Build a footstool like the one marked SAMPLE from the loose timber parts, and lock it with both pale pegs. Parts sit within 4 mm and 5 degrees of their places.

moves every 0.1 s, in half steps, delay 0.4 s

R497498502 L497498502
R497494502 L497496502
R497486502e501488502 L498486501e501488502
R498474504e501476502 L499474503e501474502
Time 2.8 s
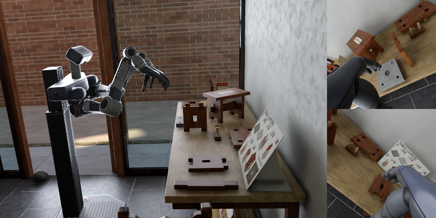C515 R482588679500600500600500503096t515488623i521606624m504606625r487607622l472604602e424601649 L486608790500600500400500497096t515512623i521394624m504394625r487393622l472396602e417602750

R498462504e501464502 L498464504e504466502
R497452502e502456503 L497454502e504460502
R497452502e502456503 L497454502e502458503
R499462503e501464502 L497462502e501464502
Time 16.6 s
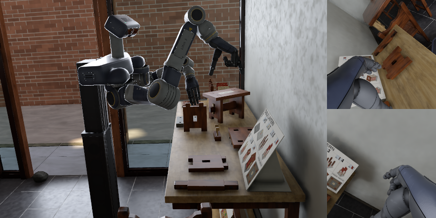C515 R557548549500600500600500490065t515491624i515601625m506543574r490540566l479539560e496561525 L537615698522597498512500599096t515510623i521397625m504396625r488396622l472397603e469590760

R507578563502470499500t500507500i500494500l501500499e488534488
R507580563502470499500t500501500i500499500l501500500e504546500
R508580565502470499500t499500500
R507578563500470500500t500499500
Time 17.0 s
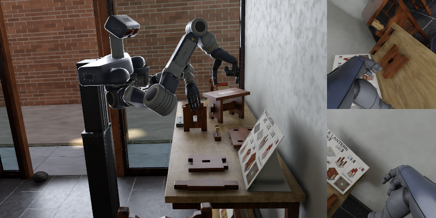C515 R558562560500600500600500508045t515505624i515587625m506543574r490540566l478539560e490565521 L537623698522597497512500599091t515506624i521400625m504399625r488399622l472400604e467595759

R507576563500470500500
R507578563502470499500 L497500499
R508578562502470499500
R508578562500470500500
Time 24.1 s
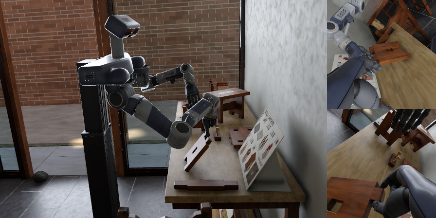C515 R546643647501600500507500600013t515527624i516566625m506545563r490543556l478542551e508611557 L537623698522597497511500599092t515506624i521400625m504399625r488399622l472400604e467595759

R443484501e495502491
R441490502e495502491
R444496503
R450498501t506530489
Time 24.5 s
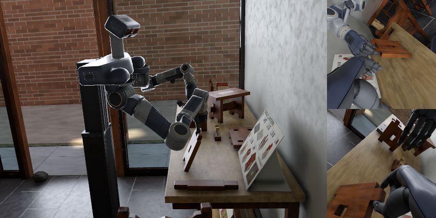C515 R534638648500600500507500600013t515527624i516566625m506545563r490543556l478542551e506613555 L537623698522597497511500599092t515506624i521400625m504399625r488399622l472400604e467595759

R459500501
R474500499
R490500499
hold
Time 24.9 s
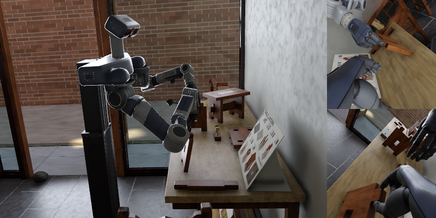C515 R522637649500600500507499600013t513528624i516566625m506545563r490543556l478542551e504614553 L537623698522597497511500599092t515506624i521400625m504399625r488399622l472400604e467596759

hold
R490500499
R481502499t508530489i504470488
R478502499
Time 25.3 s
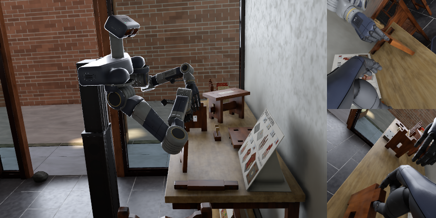C515 R518637649500600500507500600013t513527624i516566625m506545563r490543556l478542551e503615553 L537623698522597497511500599092t515506624i521400625m504399625r488399622l472400604e467596759

R481502499
R488502500
hold
hold
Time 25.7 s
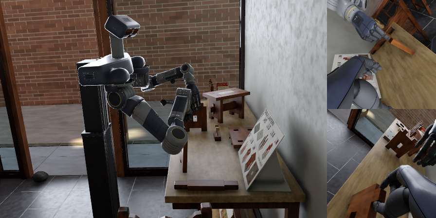C515 R516637649500600500506500600013t514527624i515565625m506545563r490543556l478542551e503615553 L537623698522597497511500599092t515506624i521400625m504399625r488399622l472400604e467596759

hold
R499504498t503516496i502485496
Rt500499500i500499500
Rt500499500i500501500
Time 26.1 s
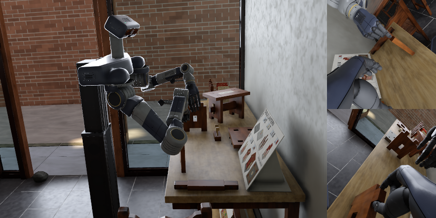C515 R514637649500600500506500600013t515527624i515565625m506545563r490543556l478542551e503616553 L537623698522597497511500599092t515506624i521400625m504399625r488399622l472400604e467596759

Rt500498500i500502500
Rt500497500i500503500
Rt500493500i500508500m500500502r500499502l500499501
Rt500486500i500514500m500499507r501496504l501497503
Rt500489500m500498508r500499505l501498506
Rm500499507r500499503l501498505
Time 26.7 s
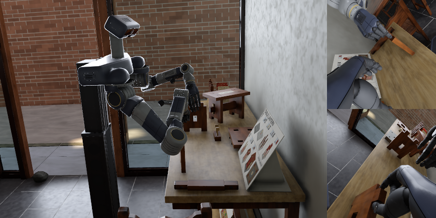C515 R514637649500600500506500600018t514524624i515568625m506545563r490543556l478542551e502616553 L537623698522597497511500599092t515506624i521400625m504399625r488399622l472400604e467596759

Rt501499500m500500504r500501504l500500502
Rm500500503r500501504l500500502
Rr500501503
Rm500500501r500500502
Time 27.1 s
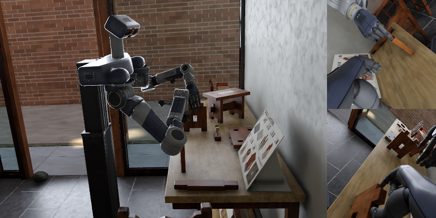C515 R514637649500600500506500600036t514511624i515582626m506543570r490541560l478540555e502616553 L537623698522597497511500599092t515506624i521400625m504399625r488399622l472400604e467596759

Rl501500502
R497486499r500499501
R497462499r500499501
R497448499
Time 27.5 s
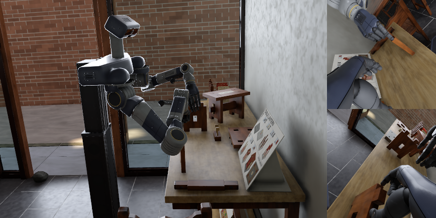C515 R514637649500600500506500600036t515511624i515582625m506543574r490542564l478539558e502616553 L537623698522597497511500599092t515506624i521400625m504399625r488399622l472400604e467596759

R498450497e525466504
R498466497
R497484499
R497496499
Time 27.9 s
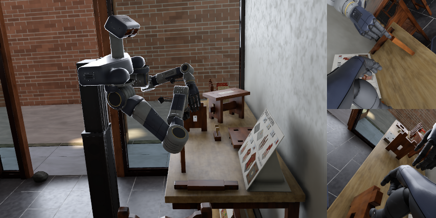C515 R514631649500600500506500600036t515511625i515582625m506543574r490540566l479539560e506613554 L537623698522597497511500599092t515506624i521400625m504399625r488399622l472400604e467596759

hold
hold
hold
hold
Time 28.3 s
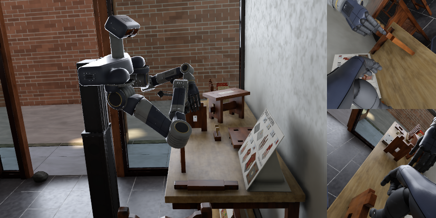C515 R514626649500600500506500600036t515511625i515582625m506543574r490540566l479539560e508609554 L537623698522597497511500599092t515506624i521400625m504399625r488399622l472400604e467596759

R499500498
hold
R499500498
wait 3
Rt500498500i501504500m500500504r500499501
Rt500490501i502511501m499505523r500498512l500499504
Rt500482500i504515500m498528543r498508537l501500525
Rt500481498i505518498m498552542r497546553l497523545
Rt500487498i504512498m499550524r495564539l491558538
Rm500534506r499553514l493558516
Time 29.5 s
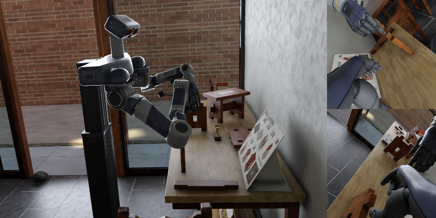C515 R514626649500600500506500600043t515508625i516588626m506543583r490539570l479539561e508609554 L537623698522597497511500599092t515506624i521400625m504399625r488399622l472400604e467596759

Rm500516500r501524499l497538495
Rr502509498l500514494
Rr501504499l500507496
Rl500502499
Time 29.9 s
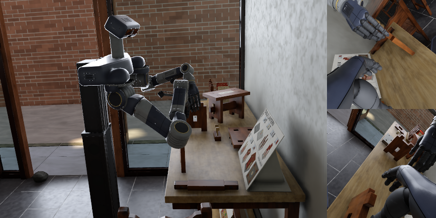C515 R514626649500600500506500600096t515488623i521606624m504599626r486598623l472589609e508609554 L537623698522597497511500599092t515506624i521400625m504399625r488399622l472400604e467596759

Rl500501500
hold
hold
hold
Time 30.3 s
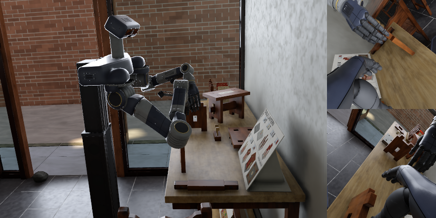C515 R514626649500600500506500600096t515488623i521606624m504606625r488607622l472604602e508609554 L537623698522597497511500599092t515506624i521400625m504399625r488399622l472400604e467596759

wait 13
R498500497500502500500t500502501i500497501m500499500r500499500l500499501
R497500495500510500500t500514501i500488501m500491500r500491500l500493504
R498500492500522500500t500516501i500486501m500488500r500488500l500491504
R497502488500534500500t500512501i500489500m500488500r500488500l500492504
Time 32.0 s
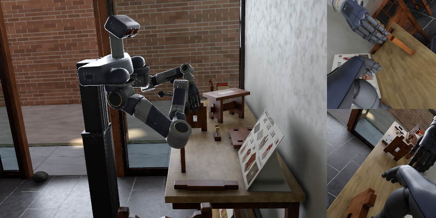C515 R514626649500600500506500600096t515488623i521606624m504606625r488607622l472603603e508609554 L537623698522597497511500599092t515506624i521400625m504399625r488399622l472400604e467596759

R496504486500542500500i500496500m500488500r500488500l500493503
R496504486500544500500i500496500m500495500r500495500l501494502
R498504485499546498500t500501498i500496500m500495500r500495500
R498502485499548498500t500501499i500496500l500498500
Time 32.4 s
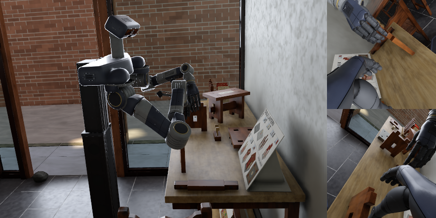C515 R514627648500600500523500597075t515503626i521591626m504594625r488595622l472594607e506611553 L537623698522597497511500599092t515506624i521400625m504399625r488399622l472400604e467596759

R496502486500548500500t500504500i500497500m500496500
R496504486500546500500t500501500i500499500m500499500e505502513
R498504485500546500500t500507500i500497500m500498500
R497504483500546500500t501517499i500491500m500495500
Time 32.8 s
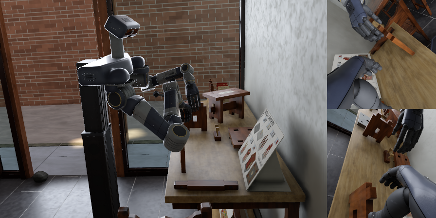C515 R514628645500600500555500583066t515505625i521586626m504586625r488587622l473588609e505613554 L537623698522597497511500599092t515506624i521400625m504399625r488399622l472400604e467596759

R496504486500548500500t500502500i500499500m500499500
R496504486499548498500t500494500i500504500m500502500
R498504485497546499500e514498536
R498504485498544501500m500502500e523480528
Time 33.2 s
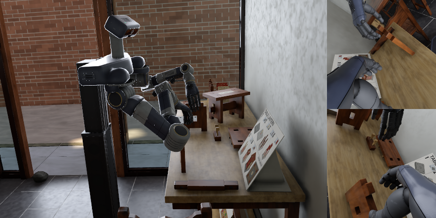C515 R514629642500600501581500558053t515514625i521581626m504583625r488586622l472588609e506614558 L537623698522597497511500599092t515506624i521400625m504399625r488399622l472400604e467596759

R497502488500542500500e529466522
R498502489500532500500e527462514
R498502492500522500500e526458505
R497500495e517470502
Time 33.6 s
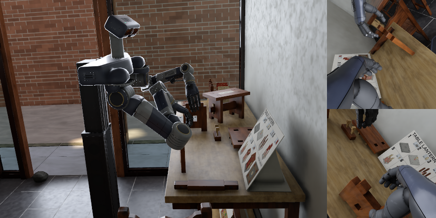C515 R514630639500600500597500526061t515508625i521585626m504585625r488586622l472588609e509613565 L537623698522597497511500599092t515506624i521400625m504399625r488399622l472400604e467596759

hold
hold
R496500498500500500500
hold
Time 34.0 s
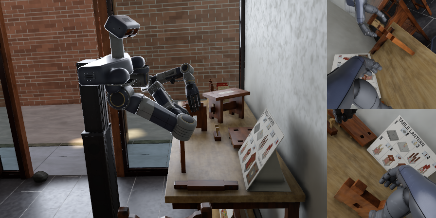C515 R514630638500600500600500508062t515508625i521585626m504585625r488586622l472588609e515606567 L537623698522597497511500599092t515506624i521400625m504399625r488399622l472400604e467596759

R497510499t500508500i500492500m500492500r500492500l500491500e500496496
R497532499t500511500i500489500m500488500r500488500l500487500e501490486
R496552498500502500500t500511500i500489500m500488500r500488500l500489500e496496481
R496562498t500510500i500487500m500488500r500488500l500488500e489510481
R496558498t500510500i500487500m500488500r500488500l500488500e485516483
R497548499t500510500i500493500m500489500r500489500l500493500e487516486
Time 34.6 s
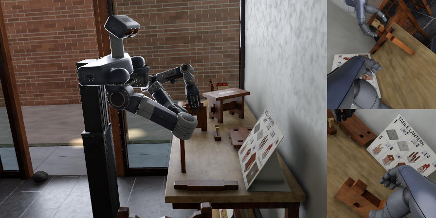C515 R514632638500600500600500508053t515512625i521580626m504581625r488581622l472581609e515604566 L537623698522597497511500599092t515506624i521400625m504399625r488399622l472400604e467596759

R497532499t500510500i500499500m500494500r500494500l501495500e492510491
R499514498t500505500m500497500r500497500
Rt500506497i500494498m500497498r500494500l500494500
Rt502518493i500486496m500493497r500496499
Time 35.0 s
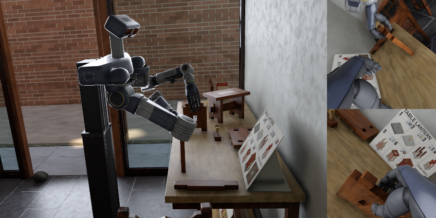C515 R514645638500600500600500507024t515525625i521565626m504564626r488565622l472566609e512607563 L537623698522597497511500599092t515506624i521400625m504399625r488399622l472400604e467595759

Rt503527489i499484495m501491496r500495498
Rt503529489r500495498
R496498498i499486495
hold
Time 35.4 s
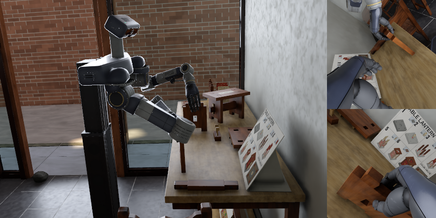C515 R514648638500600500600500507018t515529625i521562625m504561625r488560623l472560609e512608562 L537623698522597497511500599092t515506624i521400625m504399625r488399622l472400604e467595759

Rt502526490
Rt502524491i500487496m500493497
Rt502523492i500488496
Rt501521492i500489496m500494497
Rt501520493m500494498
Ri500490497
Rt501521493m500495498
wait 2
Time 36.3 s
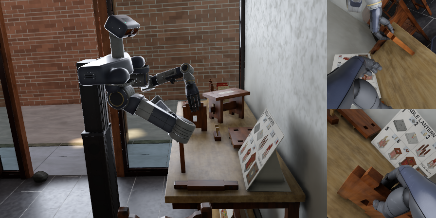C515 R514648638500600500600500507017t515529624i521562625m504561625r487559622l472559609e512608562 L537623698522597497511500599092t515506624i521400625m504399625r488399622l472400604e467595759

Rt501520494i499490497
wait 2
R499474498t501519494i499491497 L498508476
R500450493500498500500 L497518451
R506448466500486500500 L494526427e530514492
R509454437500474500500 L494532411e542512489
R512468417500468500500e444458364 L495534401e554516485
R512484410500464500500t499519493i500489496r501497499e411458351 L493536397e559516477
R512490410500462500500e381456356 L494536399e564518474
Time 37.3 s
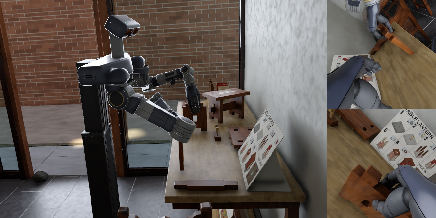C515 R514642636500600500600500510017t516529624i520562626m504561625r487558622l472559609e512605558 L537626692522598497511500599092t515507624i521400625m504399625r488399622l472400604e471598757

R513490411502462499500e365450375 L495536404e568518465
R514490413500462500500t499521493i500488496e360440399 L495538404e572518460
R514492413500462500500t499522492m501494498e367434427 L495538404
R516490412500464500500t499523492i500487496e380434449 L496538403
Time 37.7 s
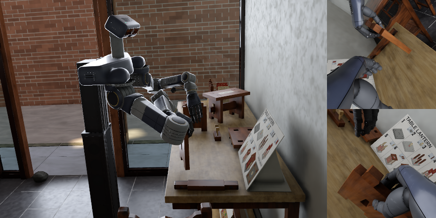C515 R518637618500600500594501535017t516530624i520562625m504560625r487558622l472559609e494596527 L536635670522598498511500599092t515507624i521400625m504399625r488399622l472400604e485601753

R516490412502464499500 L496536403
R516490412502462499500t498522493i499488496r501496498 L496536403
R516490412500462500500 L496538403
R517488414500462500500t498520493i499489496m500495497 L497540404
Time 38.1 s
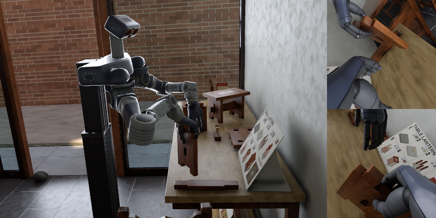C515 R521636599499600499580501560016t516530624i521562625m504560625r488558622l472559609e465582510 L535643648522598498511500599092t515507624i521400625m504399625r488399622l472400604e501604742

R513490416500462500500t498518494m500495498r500497499 L497538404
R512490417500462500500t498517494i500490497m500496498r500498499 L497538404e540516414
R513490416500462500500 L497536404e534512411
R515490415500460500500t498518494r500497499 L497536404e525512409
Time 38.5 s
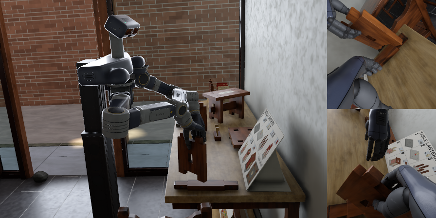C515 R525634578500600500560500580017t516530624i520562626m504560625r488558621l472559609e450579508 L535652625522598498511500599092t515507624i521400625m504399625r488399622l472400604e513610725

R514490418500460500500 L498538406e518510408
R514490420498464501500t499520494m500495498 L499536410e512508410
R512490426497466499500 L498532418e506504415
R509490444497474499500 L499524436
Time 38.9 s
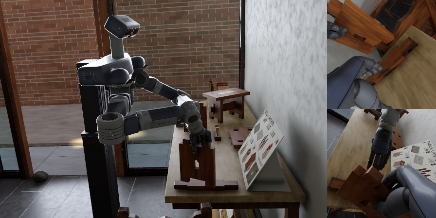C515 R529633559500600501535499594017t515529624i521562626m504561625r488559622l472559609e450583509 L534660603522598498511500599092t515507624i521400625m504399625r488399622l472400604e521613705

R505492465498482501500 L499516459
R500494484498490501500t499518494 L499508482
L501500497
Rt498516495
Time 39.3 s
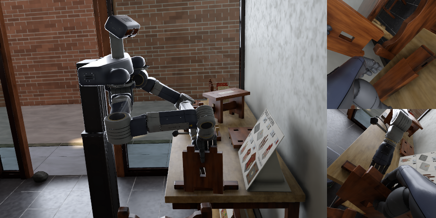C515 R532632541500600501509499600017t515530624i521562626m504561625r487559622l472559609e458582509 L534668583522598498511499599092t515507624i521400625m504399625r488399622l472400604e523614686

hold
hold
Ri500491497
R498496504m500496498
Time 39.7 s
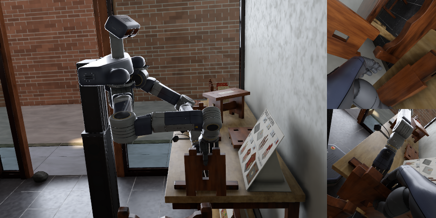C515 R533631537500600501503499600017t515530624i521562626m504561625r487559622l472559609e460582509 L534670579522598498511500599092t515507624i521400625m504399625r488399622l472400604e523614684

R497494506 L499498505
hold
hold
hold
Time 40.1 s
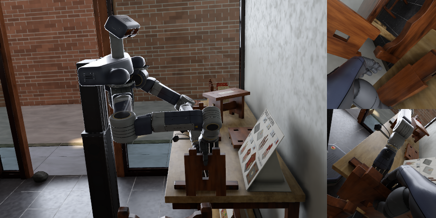C515 R533631537500600500503500600017t515529624i521562626m504561625r487559622l472559609e460582509 L534670579522597498511500599092t515507624i521400625m504399625r488399622l472400604e523614684

L499516503t500494500i500505500m500504500r500504500l501516505
L498534504t500493500i500506500m500505500r500505500l501518505
L498542504t500493500i500505500m500505500r500505500l500515503
L498540504t500493500i500505500m500505500r500505500l500508501
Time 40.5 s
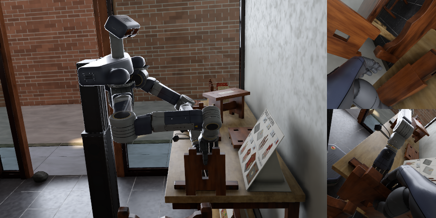C515 R532631537500600500503500600017t515529624i521562626m504561625r487559622l472559609e459582509 L534670580522597498511500599092t515507624i521400625m504399625r488399622l472400604e523614684

L498536504t499493500i500506500m500505500r500505500l500506500
L497528502t500493500i500505500m500505500r500505500l500506500
L498514501t500494500i500505500m500505500r500505500l500505500
Lt500495500i500505500m500505500r500505500l500505500
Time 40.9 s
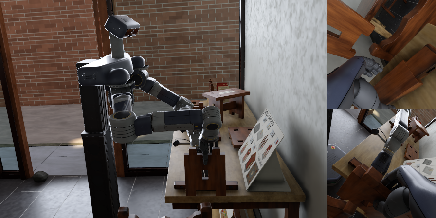C515 R532631537500600500503500600017t515529624i521562626m504561625r487559622l472559609e460582509 L534678580522598498511500599077t515498624i521407625m504405625r488405622l472420609e520618684

Lt500495500i500506500m500505500r500505500l500505500
L498498504t500500501i500505500m500505500r500505500l500505500
Lt500501500i500505500m500505500r500505500l500505500
Li500501500m500505500r500505500l500505500
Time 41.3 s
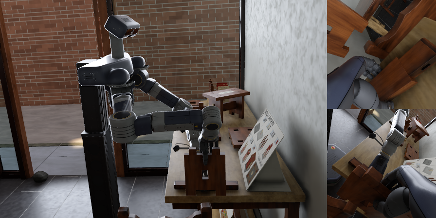C515 R532631537500600500503500600017t515529624i521562626m504561625r487559622l472559609e460582509 L534682580522597498511500599063t515490624i521414625m504412625r488412621l472427609e519619683

Lm500505500r500505500l500505500
Lt500491500i500504500m500501500r500505500l500488500
Lt501472496i500513499m500505499r500502500
Lt503456489i500522497m500510498r500505499
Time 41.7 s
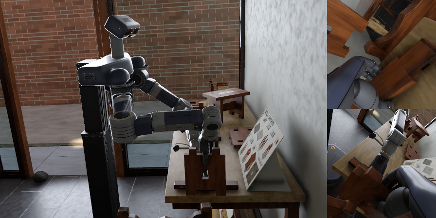C515 R532631537500600500503500600017t515529624i521562626m504561625r487559622l472559609e460582509 L534682580522597497511500599059t515491624i521418625m504418625r488418622l472433609e519619683

Lt504453485i500524495m500513497r500506499
Lt504453484i499528494m500516496l500501500
Ll500502500
hold
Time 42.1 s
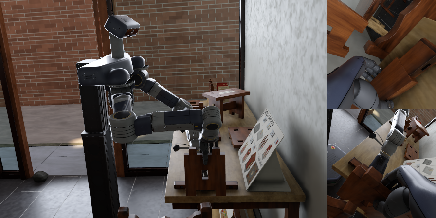C515 R532631538500600500503500600017t515529624i521562626m504561625r487559622l472559609e460582509 L534682580522597497511500599055t515488624i521419625m504418625r488418622l472422609e519619683

Li500528494r501507499
hold
L498494501e505492497
L498474501e512484500
L497450502501502497500
L499444510506508490500t501453484
L498448517513516483500
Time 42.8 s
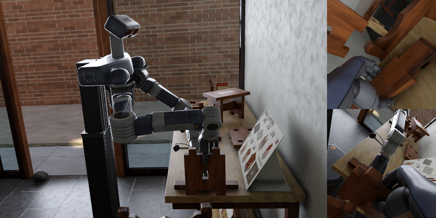C515 R532631537500600500503500600017t515529624i521562626m504561625r487559622l472559609e460582509 L534682580522598498511500599054t516487624i520419625m504418625r488418622l472423609e520619683

Ri499490497r501495498 L498462520517520478500
L496474521518522476500
L496482521520522475500
L498482520520520475500
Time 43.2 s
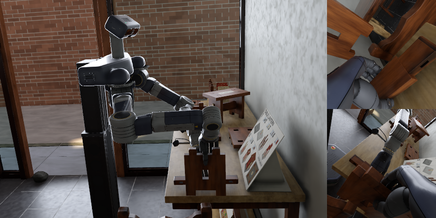C515 R532631537500600500503500600017t515529624i521562626m504561625r487559622l472559609e459582509 L534673581527596500515496599054t517487624i520419625m504419625r488419621l472423609e523613684

L497482523519520477500
L497482523519522477500
Rm500496499r500497499 L497482523518522476500t500453484e514466485
L497484523520522475500
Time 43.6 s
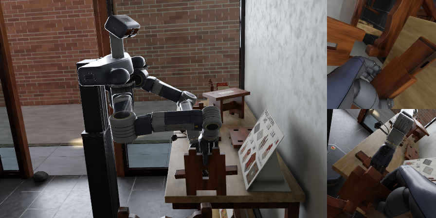C515 R532631537500600500503500600017t515529624i520562626m504561625r488559621l472559609e459582509 L535668586545589508529477593054t517487624i520419625m504419625r488419621l472423609e527607682

L500484523520520475500
L497484523519520477500
Rt498515495r501496498 L497482523519522477500
L498484524518522476500
